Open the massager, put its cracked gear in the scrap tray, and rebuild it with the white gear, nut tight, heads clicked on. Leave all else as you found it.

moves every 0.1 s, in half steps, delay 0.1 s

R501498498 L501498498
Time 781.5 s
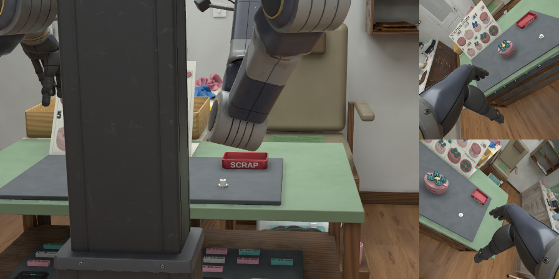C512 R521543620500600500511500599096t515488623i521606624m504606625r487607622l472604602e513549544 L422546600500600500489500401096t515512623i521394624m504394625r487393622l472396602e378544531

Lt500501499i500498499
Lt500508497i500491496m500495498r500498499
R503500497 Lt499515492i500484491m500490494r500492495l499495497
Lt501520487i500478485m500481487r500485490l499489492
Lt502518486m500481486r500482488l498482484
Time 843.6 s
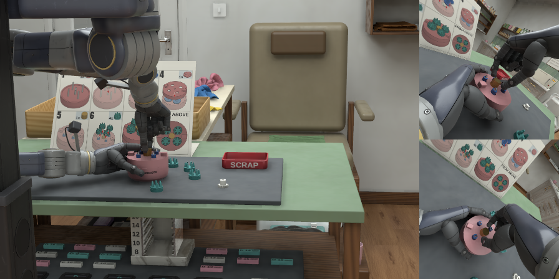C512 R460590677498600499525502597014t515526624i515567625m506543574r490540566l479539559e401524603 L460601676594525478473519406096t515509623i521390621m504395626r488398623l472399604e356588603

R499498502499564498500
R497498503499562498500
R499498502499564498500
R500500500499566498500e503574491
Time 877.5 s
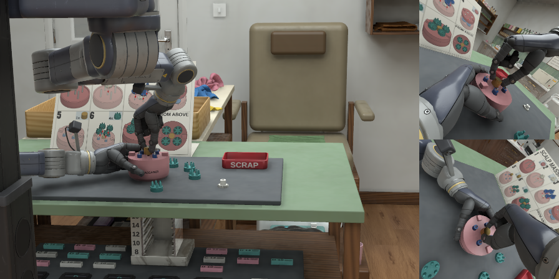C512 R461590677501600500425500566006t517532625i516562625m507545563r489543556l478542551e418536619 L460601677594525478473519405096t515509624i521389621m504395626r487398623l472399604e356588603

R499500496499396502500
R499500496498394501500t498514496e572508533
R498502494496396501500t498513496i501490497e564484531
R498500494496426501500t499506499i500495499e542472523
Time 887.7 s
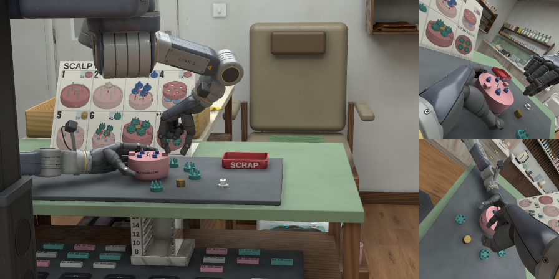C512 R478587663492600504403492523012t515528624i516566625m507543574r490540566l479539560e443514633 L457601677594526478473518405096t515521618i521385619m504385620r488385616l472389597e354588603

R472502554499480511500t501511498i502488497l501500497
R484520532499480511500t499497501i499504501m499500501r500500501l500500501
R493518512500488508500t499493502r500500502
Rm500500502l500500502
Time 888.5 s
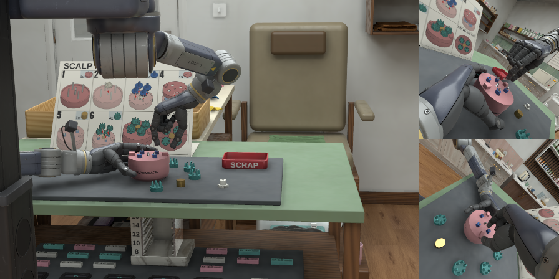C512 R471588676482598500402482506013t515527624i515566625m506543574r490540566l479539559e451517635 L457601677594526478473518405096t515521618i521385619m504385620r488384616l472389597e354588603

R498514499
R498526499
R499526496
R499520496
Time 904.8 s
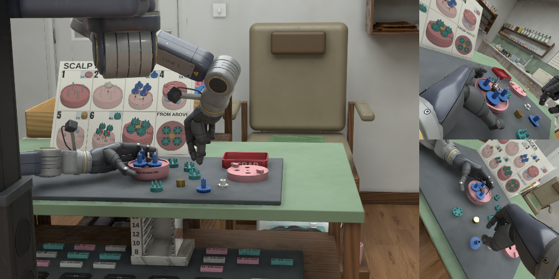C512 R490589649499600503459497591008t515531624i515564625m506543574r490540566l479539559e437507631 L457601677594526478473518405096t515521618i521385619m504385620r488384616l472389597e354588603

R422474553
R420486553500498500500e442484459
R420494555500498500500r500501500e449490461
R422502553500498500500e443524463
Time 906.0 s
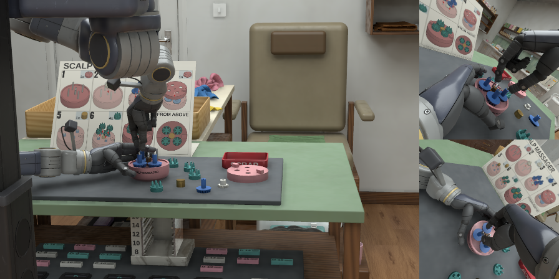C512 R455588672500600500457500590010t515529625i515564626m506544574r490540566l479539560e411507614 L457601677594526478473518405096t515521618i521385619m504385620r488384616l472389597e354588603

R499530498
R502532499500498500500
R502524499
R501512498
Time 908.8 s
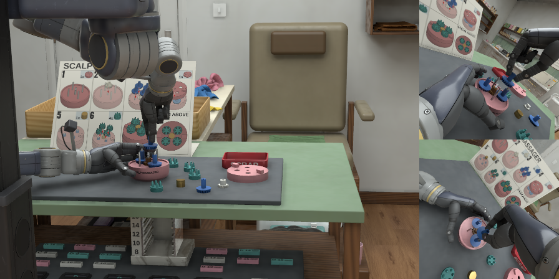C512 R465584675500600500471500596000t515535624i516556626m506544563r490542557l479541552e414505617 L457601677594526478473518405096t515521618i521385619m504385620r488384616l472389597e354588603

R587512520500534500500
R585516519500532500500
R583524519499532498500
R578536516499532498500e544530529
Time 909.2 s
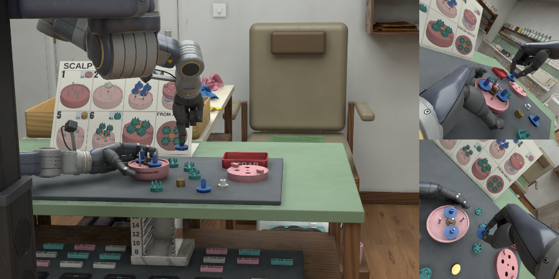C512 R484586680499600499496501600001t515535624i516556626m507545562r490542556l478542551e424508624 L457601677594526478473518405096t515521618i521385619m504385620r488384616l472389597e354588603

R569546515500532500500e545530526
R547552511500534500500e523534514
R525554505501532498500e506536505
R506540500501518498500
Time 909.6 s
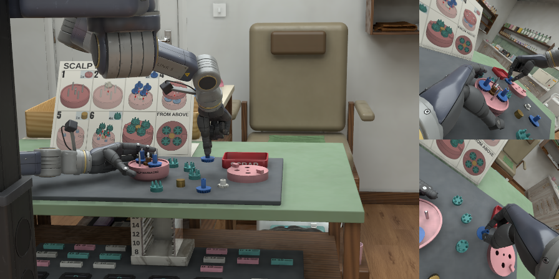C512 R499596684499600498521502598001t515535624i516556626m507545562r490542556l478542551e432515630 L457601677594526478473518405096t515521618i521385619m504385620r488384616l472389597e354588603

R499524498
R497514497500500500500
R499508498t501507498i501494498r500501500
Rt500502499i500498499r500501500
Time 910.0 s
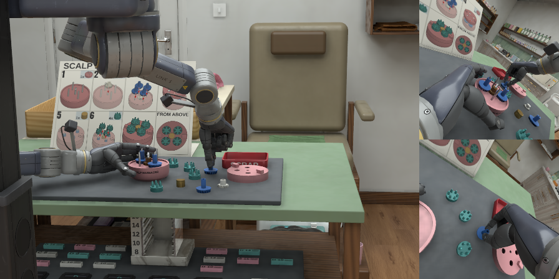C512 R500603684499600498529502596001t515535624i516556626m507545562r490542556l478542551e432520630 L457601677594526478473518405096t515521618i521385619m504385620r488384616l472389597e354588603

Rt500499500i500501500r500499500
Rt500498500i500502500r500499500
Rt500497500i499503500
Rt500496500i499504500
Rt500494500i499507500m500499505r500500503l500499504
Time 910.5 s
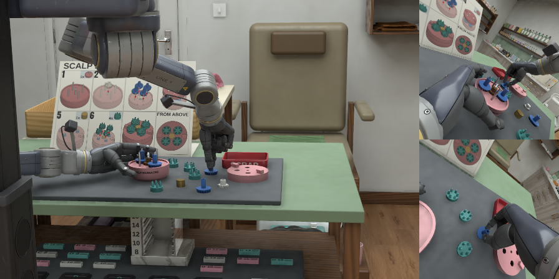C512 R500604684499600498529502596004t515533624i516558626m507545563r490542556l478542551e432520630 L457601677594526478473518405096t515521618i521385619m504385620r488384616l472389597e354588603

Rt500497500m500499504r500499503l500499503
Rm500499507r500499507l501498506
Rm500500503l500499503
Rm500498505l500500503
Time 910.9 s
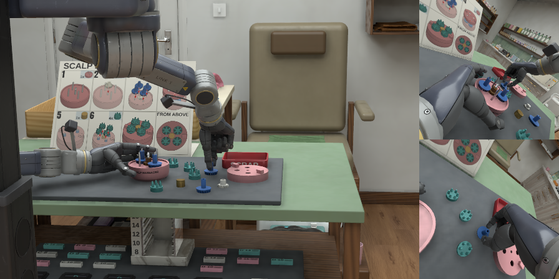C512 R500604684499600498529502596011t515528624i515565626m507544567r490541560l478540554e432520630 L457601677594526478473518405096t515521618i521385619m504385620r488384616l472389597e354588603

Rm500499504r500499503l500500502
Rr500500502
Rr500500502
Rm499501502l500500501
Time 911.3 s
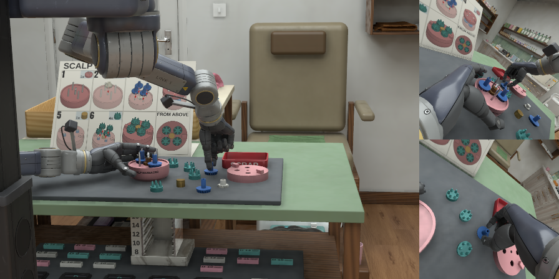C512 R500604684499600498529502596011t515529624i515566626m507543573r490540565l478540558e432520630 L457601677594526478473518405096t515521618i521385619m504385620r488384616l472389597e354588603

R499496498
R499480496
R497460497500502500500t500501500i500498500l501499501
R488442493502506499500e478460488
R476432488502512499500i500499500e469448480
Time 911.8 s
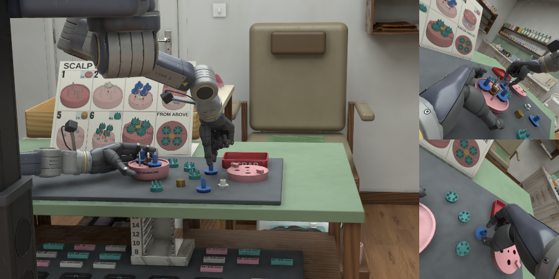C512 R500599684499600498529502596011t515529624i515565626m506543574r490540566l478539559e431518629 L457601677594526478473518405096t515521618i521385619m504385620r488384616l472389597e354588603

R451436481500516500500
R429448473500516500500
R416462469500516500500e425466439
R411478468500516500500e421488430
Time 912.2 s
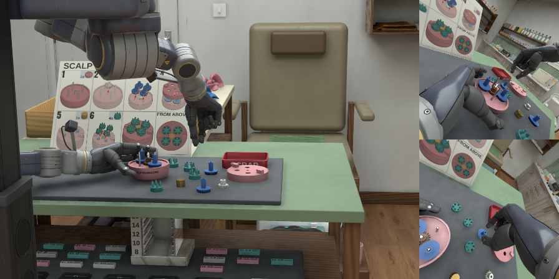C512 R490586680499600499539501592010t515529624i515565626m506544574r490540566l479539560e419507621 L457601677594526478473518405096t515521618i521385619m504385620r488384616l472389597e354588603

R411494468500516500500e424514427
R416508469500516500500e432532426
R437520477500516500500e446544439
R462524486502514499500
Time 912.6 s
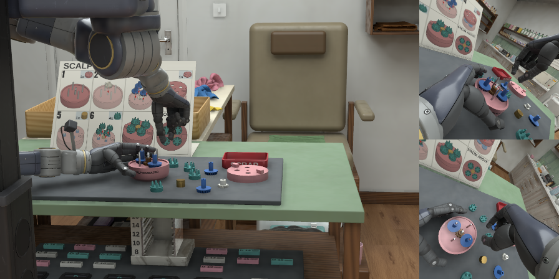C512 R470584674499600500550500586010t515529624i515565626m506544574r490540566l479539560e403508604 L457601677594525478473518405096t515521618i521385619m504385620r488384616l472389597e354588603

R481516493
R495506497500502500500
hold
R501500498
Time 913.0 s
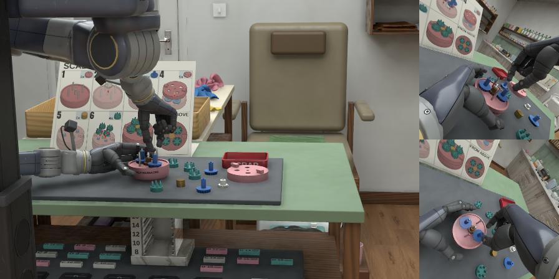C512 R465588672500600501556499583010t515529624i515565626m506544574r490540566l479539560e398513599 L457601677594525478473518405096t515521618i521385619m504385620r488384616l472389597e354588603

R501502496
R501516496498500501500
R501530496
R501532496498502501500
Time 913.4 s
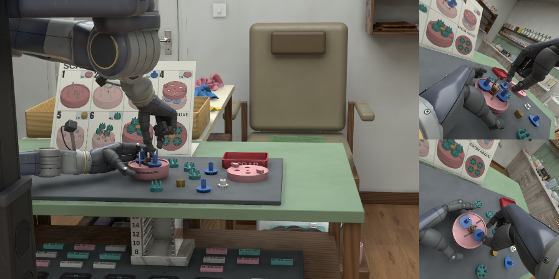C512 R465589672500600500556500583010t515529624i515565626m506544574r490540566l479539560e398514599 L457601677594526478473518405096t515521618i521385619m504385620r488384616l472389597e354588603

R501526496
hold
R499502498
hold
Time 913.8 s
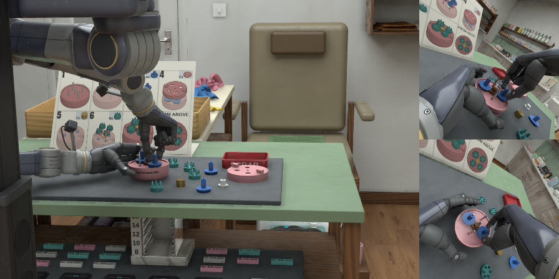C512 R465595671500600499557501582010t515529624i515565626m506544574r490540566l479539560e398517600 L457601677594526478473518405096t515521618i521385619m504385620r488384616l472389597e354588603

R501500498t500504500i500494500
hold
Rt500504500i501493500
Rt500504500i501493500
Rt500504500i501494500
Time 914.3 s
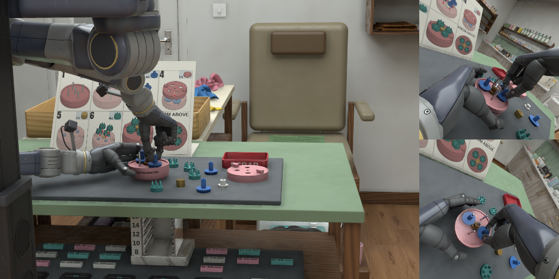C512 R465595672500600499557501582003t515533624i516559626m506544574r490540566l479539560e399518600 L457601677594526478473518405096t515521618i521385619m504385620r488384616l472389597e354588603

Rt500504500i500498499
Rt500503499i501494498
Rt501507497i502490496m501500497r500500498l500500498
R499490498t501508497i502488496r500500497l501500497
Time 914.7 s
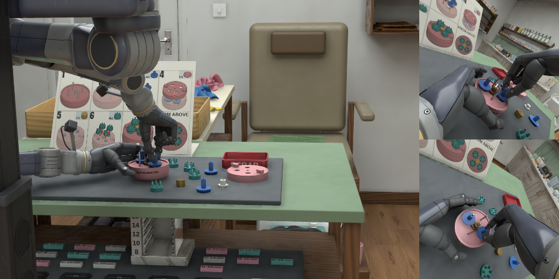C512 R465595672500600499557501582001t515535625i516557626m506544574r490540566l479539560e399518600 L457601677594526478473518405096t515521618i521385619m504385620r488384616l472389597e354588603

R499476498m500500497
R499460498t501509498m500500497r500500497l501500497e502472499
R501448498m500500497r499500497
R501458496m500500497l500500497
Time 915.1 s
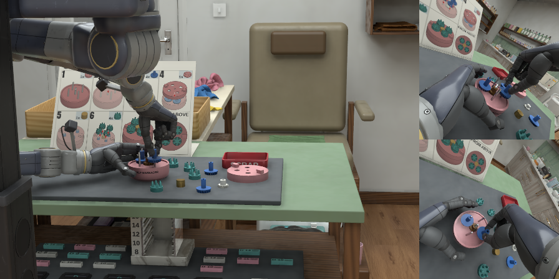C512 R465590672500600499557501582000t515535624i516556626m506544571r491540563l480539557e398514599 L457601677594526478473518405096t515521618i521385619m504385620r488384616l472389597e354588603

R501480498t501509497m500500497r500500497
hold
Rm500500497r500501497l500501498
R501498498
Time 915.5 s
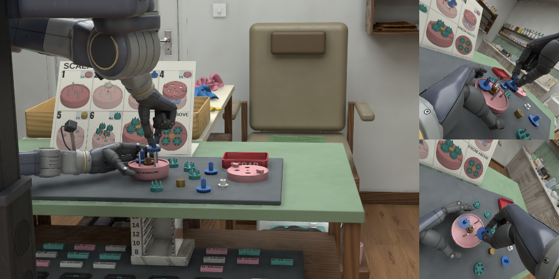C512 R465585672500600499557501582000t515534624i516555626m506544567r490540559l479539554e398511598 L457601677594526478473518405096t515521618i521385619m504385620r488384616l472389597e354588603

R505496488m500500497
R514494471502500501500
R526500453i501491497m500501498r500501499l500501499
R534512440
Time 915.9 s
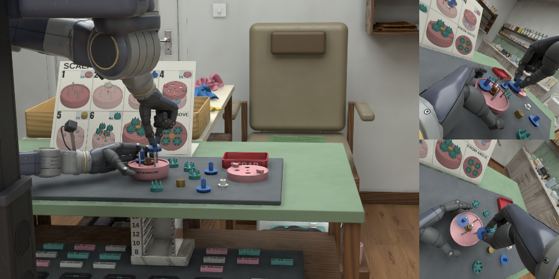C512 R467584669499600500557501582000t515534624i516555626m506544564r490541557l479540552e398510598 L457601677594526478473518405096t515521618i521385619m504385620r488384616l472389597e354588603

R538526432500502500500e501518504
R538534430r499501499l500501499
R536536433502502501500
R535540435502502501500
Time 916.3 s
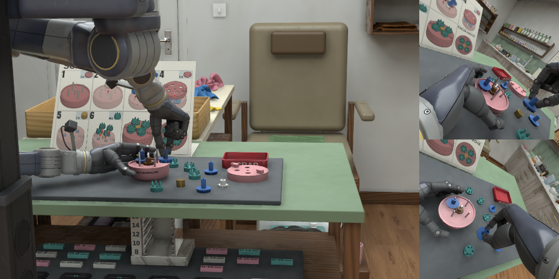C512 R474589655499600500557500582001t515534624i516555626m506545563r490542556l478541551e397515597 L457601677594526478473518405096t515521618i521385619m504385620r488384616l472389597e354588603

R532542445
R523542460500502500500
R513538475
R505528488
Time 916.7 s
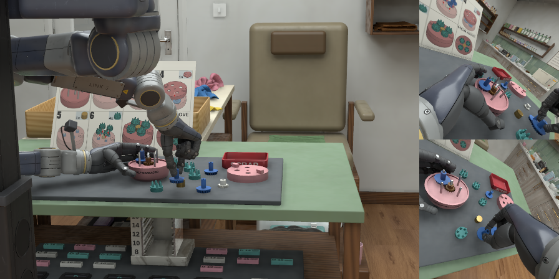C512 R481598644499600501558499581001t515535624i516555626m506545563r489542556l478542551e398529597 L457601677594526478473518405096t515521618i521385619m504385620r488384616l472389597e354588603

R501518496
R500512500
Rt501505499i501495499
R499502498t500499500i500499500
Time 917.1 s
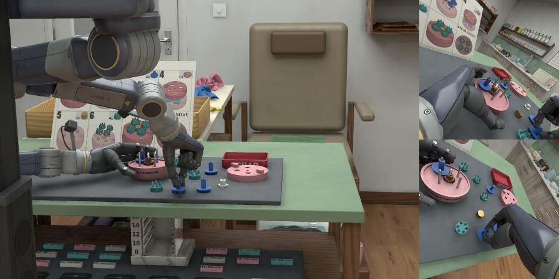C512 R481603643499600501558500581001t515535624i516555626m506545563r489542556l478542551e398534597 L457601677594526478473518405096t515521618i521385619m504385620r488384616l472389597e354588603

Rt500498500i500501500
Rt500497500i500503500
Rt500497500i499504500
Rt500494500i499510499m500500502r500499502l500499501
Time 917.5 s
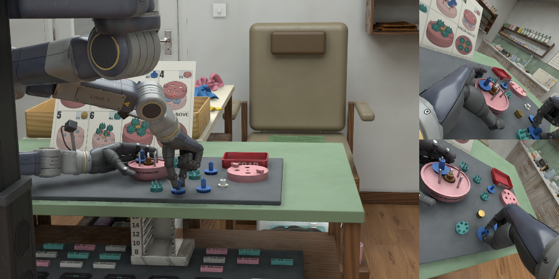C512 R481603643499600501559500581004t515532624i516557626m506545563r489542556l478542551e398534597 L457601677594526478473518405096t515521618i521385619m504385620r488384616l472389597e354588603

R501498498502500499500t500496500i499508499m500500504r501497503l501497503
Rt500499500i499505500m500499504r500498506l501498505
Ri500501500m500499507r500499504
R499500498m500500504r500500503
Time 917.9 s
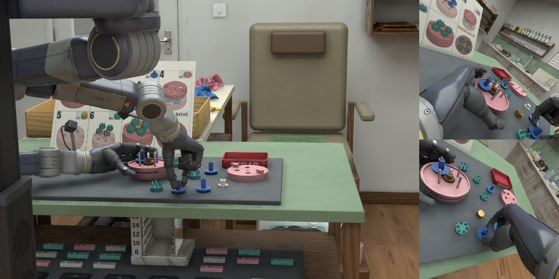C512 R482603643499600502559499581013t515528624i515566625m506545566r490540559l478539553e398534596 L457601677594526478473518405096t515521618i521385619m504385620r488384616l472389597e354588603

Rm500501504r500500502l500501503
Rm500500502r500500502
Rm500500502r500500502
Rm500500502r500500502l500500502
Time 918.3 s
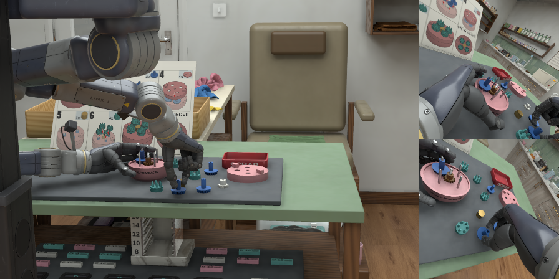C512 R481604643499600502559499581011t515529624i515565625m507544572r490540563l478540558e398534596 L457601677594526478473518405096t515521618i521385619m504385620r488384616l472389597e354588603

Rr500500502
R499488498m500500502r500500502e500480508
R499470498l501499501e501468510
R499450502t501503499i500497499l501499500
R495436510t501508498i501493498m500499498r500501498l501500498
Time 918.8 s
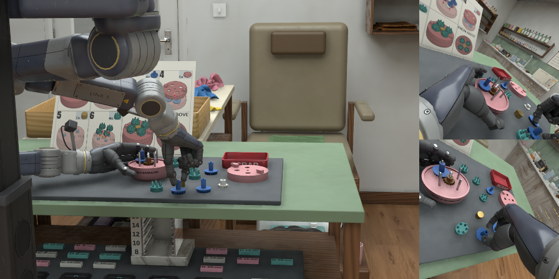C512 R481601643499600502558499581011t515529624i515565625m507544574r490540566l478540559e398531597 L457601677594526478473518405096t515521618i521385619m504385620r488384616l472389597e354588603

R483434526t500502500i500498500m499500500r500501500l500500499
R470440546498498501500t500504499i500497499m500500498r500500499l500500499
R459454564t500496501i499504501m500500501r500500501l500500501
R451470575499498498500m500500501l500500501e496482487
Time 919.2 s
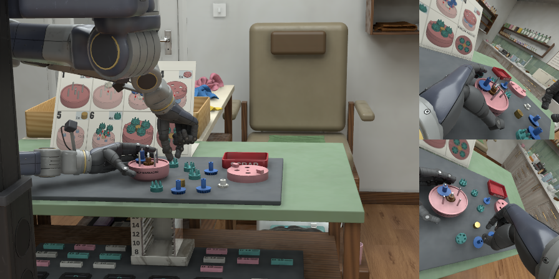C512 R477587649499600501558500581005t515533624i516561625m506544573r490540565l479539558e397516597 L457601677594525478473518405096t515521618i521385619m504385620r488384616l472389597e354588603

R448486578t500496501r500500501e492508488
R448498578499498498500
R450506577
R451514575500498500500
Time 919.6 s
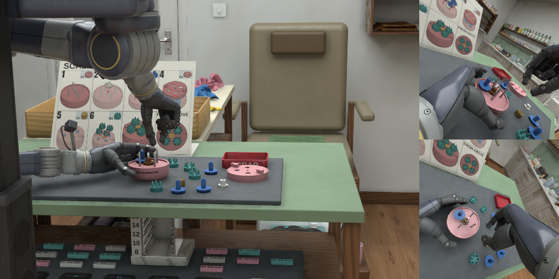C512 R466583666500600500557500582009t515530624i515564625m506544574r490540566l479539559e396513595 L457601677594526478473518405096t515521618i521385619m504385620r488384616l472389597e354588603

R459518564
R470518546
R483514526500498500500
R492506509e502504508
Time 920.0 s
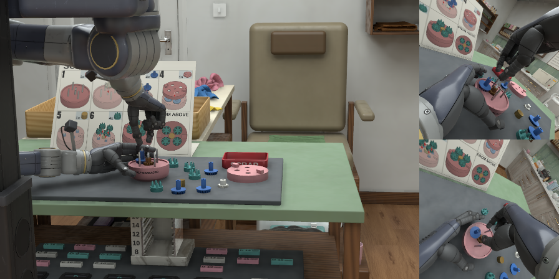C512 R457587681500600500556500583009t515530624i515564625m506544574r490540566l479539559e397519598 L457601677594526478473518405096t515521618i521385619m504385620r488384616l472389597e354588603

Re501496504
hold
hold
R501516496
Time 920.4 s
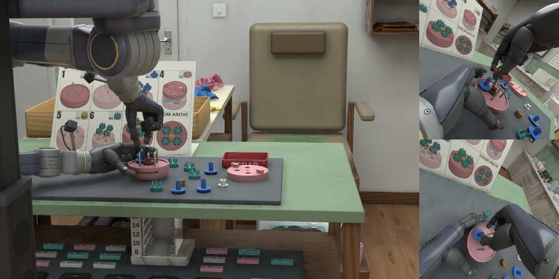C512 R456588682500600500555500583009t515530624i515564625m506544574r490540566l479539559e398519599 L457601677594526478473518405096t515521618i521385619m504385620r488384616l472389597e354588603

R501530496502502501500
R501530498
R501522498
R501512498
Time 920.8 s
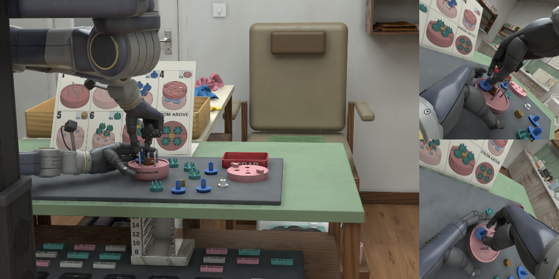C512 R456593682500600501556500583009t515530624i515564625m506544574r490540566l479539559e398522599 L457601677594526478473518405096t515521618i521385619m504385620r488384616l472389597e354588603

hold
hold
Rt500504500i500497500
Rt500505500
Rt500505500i501496500
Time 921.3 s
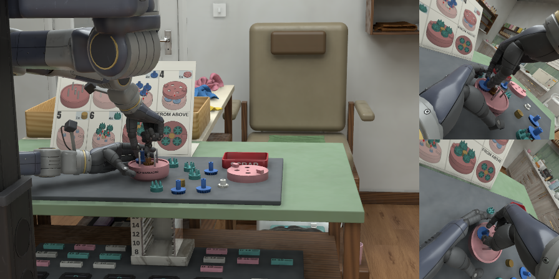C512 R456595682500600501556500583009t515530624i515564625m506544574r490540566l479539559e398523599 L457601677594526478473518405096t515521618i521385619m504385620r488384616l472389597e354588603

Rt500504500i501496500
Rt500504500
Rt500499500i500496500
R501500498t500499500i500496501
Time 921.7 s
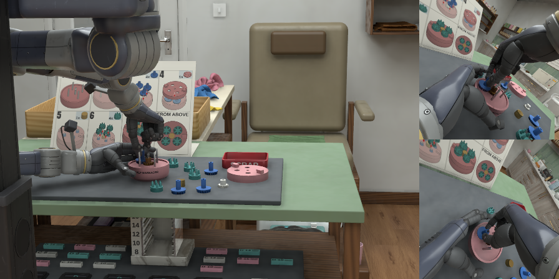C512 R456595682500600501556500583002t515535625i516559625m506544574r490540566l479539559e398523599 L457601677594526478473518405096t515521618i521385619m504385620r488384616l472389597e354588603

Rt500502499i499500500
Rt500508498i500496498m500500499r500500499l500500499
Rt501511497i501493496m500500497r500500497l501500497
R499496498
